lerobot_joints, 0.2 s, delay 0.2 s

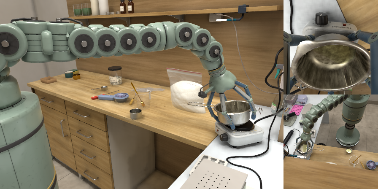R joints 34 32 0 -2 -3 22 -40, 684 -457 102, 35 -29 -89, 93 16 32, 120, tips 0 -66 191, 64 -21 191, 39 54 191, -39 54 191, -62 -20 191. Torso joints 133. Camera -132 -691 485, 71 62 -34, 64 -76 -5
{"j1.pos": 33.6, "j2.pos": 31.6, "j3.pos": 0.2, "j4.pos": -1.7, "j5.pos": -2.5, "j6.pos": 21.7, "j7.pos": -39.8, "grip.pos": 66, "thumb_x.pos": 0.0, "thumb_y.pos": -66.1, "thumb_z.pos": 191.4, "index_x.pos": 63.7, "index_y.pos": -20.7, "index_z.pos": 191.2, "middle_x.pos": 39.3, "middle_y.pos": 54.1, "middle_z.pos": 191.3, "ring_x.pos": -39.0, "ring_y.pos": 53.7, "ring_z.pos": 191.2, "little_x.pos": -62.0, "little_y.pos": -20.2, "little_z.pos": 191.5, "t1.pos": 132.5}

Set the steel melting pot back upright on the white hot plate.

{"j1.pos": 34.0, "j2.pos": 33.0, "j3.pos": 0.2, "j4.pos": -4.4, "j5.pos": -2.3, "j6.pos": 23.8, "j7.pos": -40.3, "grip.pos": 71, "thumb_x.pos": 0.0, "thumb_y.pos": -69.7, "thumb_z.pos": 191.6, "index_x.pos": 66.0, "index_y.pos": -21.1, "index_z.pos": 191.7, "middle_x.pos": 40.3, "middle_y.pos": 55.8, "middle_z.pos": 191.5, "ring_x.pos": -41.7, "ring_y.pos": 57.0, "ring_z.pos": 191.3, "little_x.pos": -66.0, "little_y.pos": -21.8, "little_z.pos": 191.6, "t1.pos": 132.5}
